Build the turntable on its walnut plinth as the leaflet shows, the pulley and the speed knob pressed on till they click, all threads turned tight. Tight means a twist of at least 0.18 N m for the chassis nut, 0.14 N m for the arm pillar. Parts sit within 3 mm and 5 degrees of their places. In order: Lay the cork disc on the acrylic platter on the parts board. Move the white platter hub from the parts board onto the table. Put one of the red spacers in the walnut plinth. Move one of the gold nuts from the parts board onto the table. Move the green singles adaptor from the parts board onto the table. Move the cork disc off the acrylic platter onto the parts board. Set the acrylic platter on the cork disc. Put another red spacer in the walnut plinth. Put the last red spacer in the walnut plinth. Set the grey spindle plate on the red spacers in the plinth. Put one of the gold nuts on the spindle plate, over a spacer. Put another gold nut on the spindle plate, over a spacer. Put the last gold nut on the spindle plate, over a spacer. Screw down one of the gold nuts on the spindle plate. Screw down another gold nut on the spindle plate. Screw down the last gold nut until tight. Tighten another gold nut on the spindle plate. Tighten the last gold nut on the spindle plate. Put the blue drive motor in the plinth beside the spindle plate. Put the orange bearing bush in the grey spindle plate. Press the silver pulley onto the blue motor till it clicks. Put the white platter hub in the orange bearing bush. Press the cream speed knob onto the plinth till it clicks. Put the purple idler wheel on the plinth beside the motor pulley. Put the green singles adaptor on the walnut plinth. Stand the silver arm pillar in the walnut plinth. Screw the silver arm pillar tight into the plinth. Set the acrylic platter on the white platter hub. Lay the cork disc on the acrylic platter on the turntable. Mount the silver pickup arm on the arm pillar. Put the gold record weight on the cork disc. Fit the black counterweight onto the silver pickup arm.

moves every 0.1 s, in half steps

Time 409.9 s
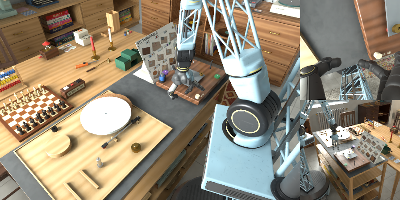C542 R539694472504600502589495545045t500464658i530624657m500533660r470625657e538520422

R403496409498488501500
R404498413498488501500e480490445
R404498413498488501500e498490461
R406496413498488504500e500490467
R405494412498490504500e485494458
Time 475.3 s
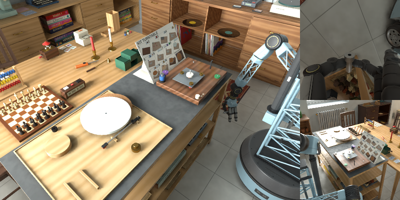C542 R675851595492599493529496404012t500479657i530608671m500515660r470599675e727677594

R496394498e521430471
R496394498e520432467
R496394498e519434462
R496394498e515434458
R496394498e513438455
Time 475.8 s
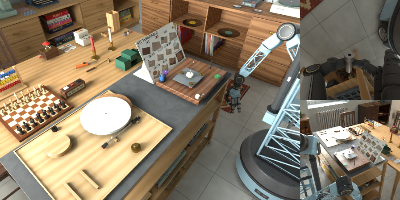C542 R675823594492599493529496404012t500479657i530608671m500515660r470599675e732652580

R494392499e513440455
R494392499e512444450
R494394499e512448450
R496394498e510452449
R497394500e509456450
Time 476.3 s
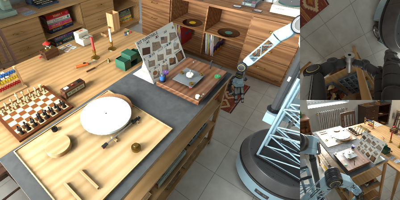C542 R673794594492599493529495405012t500479657i530608671m500515660r470599675e738631562

R497400500e504462451
R498406501e503472459
R498418501e502480468
R500434500e498488478
R500464500
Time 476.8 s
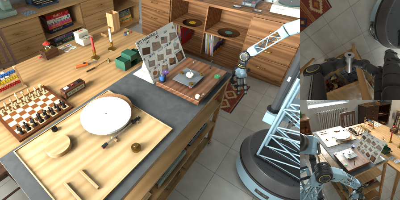C542 R673772594492599493529495404012t500479657i530608671m500515660r470599675e743619546

R500488500
hold
R502500499
hold
R502496499
R502492499e483506524
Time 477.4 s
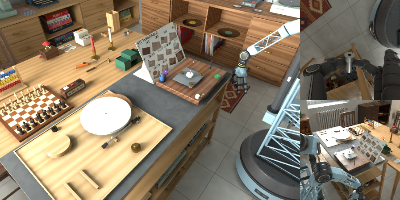C542 R673772594492599492529495405012t500479657i530608671m500515660r470599675e743619545

R502484499e483498524
R502478499e484492525
R502472499e484488525
R502464499e484480525
R502458499e483476524
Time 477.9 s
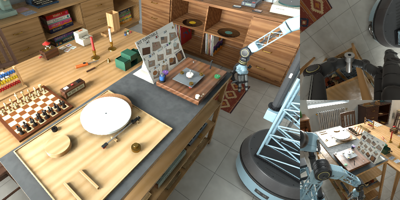C542 R673765594492599492529495405012t500479657i530608671m500515660r470599675e743612545

R502454499e486472521
R502448499e488472520
R502448499e488472520
R500454500e485474522
R500460500e483476526
